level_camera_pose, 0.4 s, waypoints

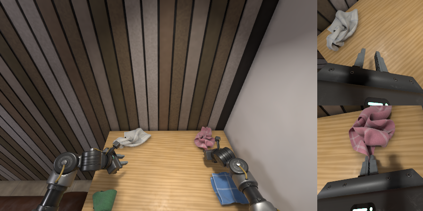R 309 773 511, -6 77 64, 99 -3 13, 2. L -182 671 396, 39 78 49, 57 21 -79, 28. Base. Head 0 38. Camera 1610, 0 62 79, 100 0 0
R577693378494577564599497513002 L454668349539578549557521421028 B500500500 E500500

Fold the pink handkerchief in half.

R576685378495577564599497512000 L454668349538579548556521420028
